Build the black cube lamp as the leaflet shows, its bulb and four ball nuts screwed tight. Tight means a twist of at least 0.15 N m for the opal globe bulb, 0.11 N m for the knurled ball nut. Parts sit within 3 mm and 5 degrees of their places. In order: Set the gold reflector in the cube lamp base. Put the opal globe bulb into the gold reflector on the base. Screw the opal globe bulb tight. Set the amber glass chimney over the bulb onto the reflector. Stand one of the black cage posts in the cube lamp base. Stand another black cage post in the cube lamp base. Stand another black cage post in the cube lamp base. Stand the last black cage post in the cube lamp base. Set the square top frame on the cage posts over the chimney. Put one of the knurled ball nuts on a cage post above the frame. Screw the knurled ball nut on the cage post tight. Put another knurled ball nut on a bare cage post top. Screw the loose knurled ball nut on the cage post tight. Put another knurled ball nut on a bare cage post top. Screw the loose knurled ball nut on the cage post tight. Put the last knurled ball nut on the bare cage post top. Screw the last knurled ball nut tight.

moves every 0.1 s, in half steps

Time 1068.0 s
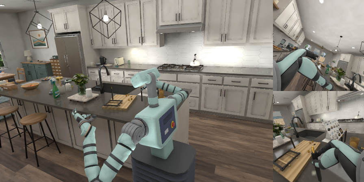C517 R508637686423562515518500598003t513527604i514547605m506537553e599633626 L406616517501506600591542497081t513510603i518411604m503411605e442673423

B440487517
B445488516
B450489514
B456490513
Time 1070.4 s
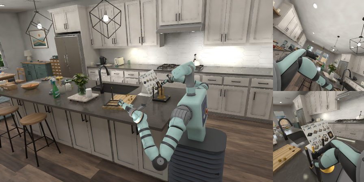C517 R563637726421561508511500599003t513527604i513547606m506537553e660633671 L474615550493506600591542503081t513510603i518411604m503411605e522673455

hold
R498492490500502500500
hold
hold
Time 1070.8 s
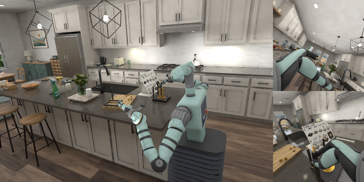C517 R562636724422562509512500599003t513527604i513547606m506537553e660633671 L473616548493506600591542504081t513510603i518411604m503411605e521673456

hold
hold
hold
hold
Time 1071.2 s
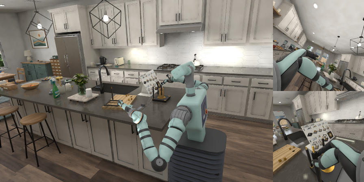C517 R562637725422561509512500599003t513527604i513547606m506537553e660633671 L473616549493506600591542504081t513510603i518411604m503411605e521673456

hold
R502480498500504500500
R506468504500508500500
R521468521500512500500
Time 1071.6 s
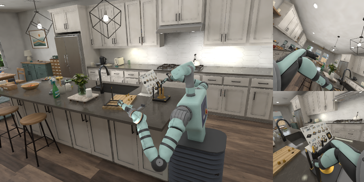C517 R563633726422562512516500599003t513527604i513547606m506537553e660631672 L473616549493506600591542504081t513510603i518411604m503411605e521673456

R538476540500516500500
R553494558500518500500
R563510573500520500500
R567514579502522500500
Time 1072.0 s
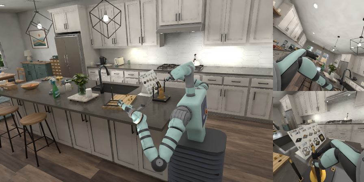C517 R575633740424562522529501596003t513527604i513547606m506537553e660633671 L473616548493506600591542504081t513510603i518411604m503411605e521673456

R569516579502522500500
R567518579502522500500
R563522573500522500500e496502502
R544536550500520500500e498508500
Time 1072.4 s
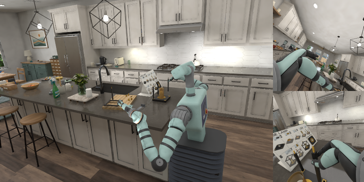C517 R589638757429562534543501590003t513527604i513547606m506537553e660634671 L473616549493506600591542504081t513510603i518411604m503411605e521673456

R525552525502516500500e500518498
R510552508502510500500
R502536500
R500518496500502500500
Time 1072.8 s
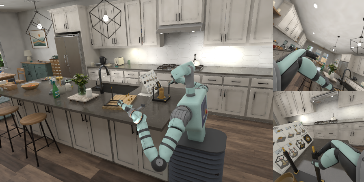C517 R591649760431561538549500587003t513527604i513547606m506537553e660639670 L473616549493506600591542504081t513510603i518411604m503411605e521673456

hold
hold
hold
hold
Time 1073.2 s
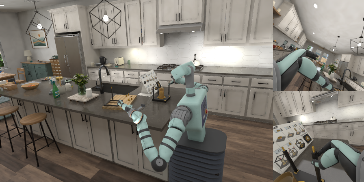C517 R590649760431561538549500587003t513527604i513547606m506537553e660639670 L473616549493506600591542504081t513510603i518411604m503411605e521673456

R506496500
R512496503
hold
R504496498
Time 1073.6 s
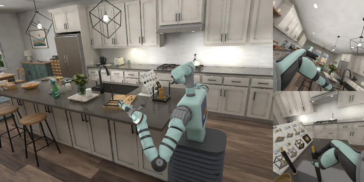C517 R592649761431561538549500587003t513527604i513547606m506537553e660639670 L474616549493506600591542504081t513510603i518411604m503411605e521673456

hold
hold
hold
hold
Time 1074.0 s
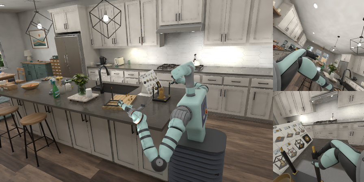C517 R592649761431561538549500587003t513527604i513547606m506537553e660639670 L473616549493506600591542504081t513510603i518411604m503411605e521673456

hold
R502498498
R502500498
R500502498
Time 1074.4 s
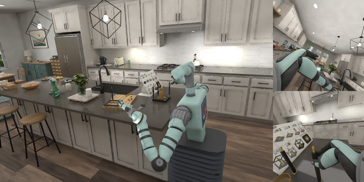C517 R592650761431561538549500587003t513527604i513547606m506537553e660639670 L473616549493506600591542504081t513510603i518411604m503411605e521673456

R500504498
R502504498
R502504498
R502502498
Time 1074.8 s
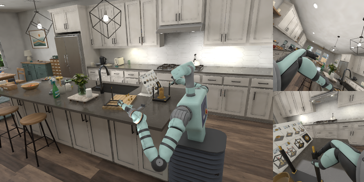C517 R592651761431561538549500587003t513527604i513547606m506537553e660640670 L473616549493506600591542504081t513510603i518411604m503411605e521673456

hold
hold
R500496496
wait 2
Rt501509498
hold
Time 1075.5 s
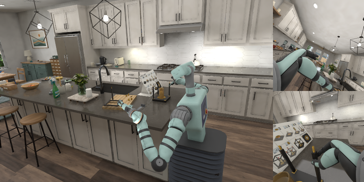C517 R592652761431561538549500587003t513527604i513547606m506537553e660641670 L473616549493506600591542504081t513510603i518411604m503411605e521673456

hold
R500500494
R498504492
R498506492
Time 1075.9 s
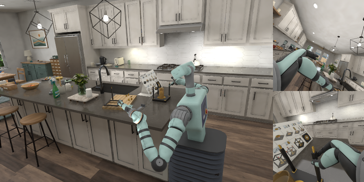C517 R592653760431561538549501587003t513527604i513547606m506537553e660641670 L473616549493506600591542504081t513510603i518411604m503411605e521673456

R498508494
R500508496
R500504496t500507498i501493498
R500500496t500502499i500498499
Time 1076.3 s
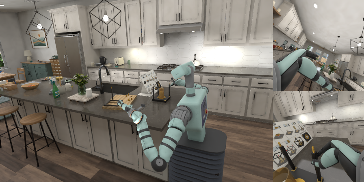C517 R591655760431561538549500587003t513527604i513547606m506537553e660643669 L473616549493506600591542504081t513510603i518411604m503411605e521673456

Rt500499500i500501500
Rt500499500i500501500
Rt500498500i500502500
Rt500498500i500502500
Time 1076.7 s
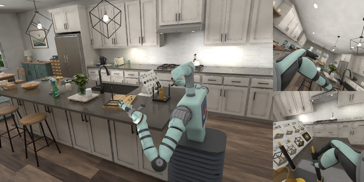C517 R591655760431561538549500587006t513525604i513549606m506537553e660643669 L473616549493506600591542504081t513510603i518411604m503411605e521673456

Rt500494500i499507500m500500502
R502496498t500494500i499509500
Rt500496500m500500504
Rt500499500m500498505
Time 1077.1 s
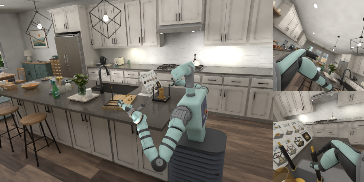C517 R591655760431561538549500587016t513519604i512557606m506537556e660643669 L473616549493506600591542504081t513510603i518411604m503411605e521673456

Rm499499506
hold
Rm500501503
Rm500500502
Rm500500502
hold
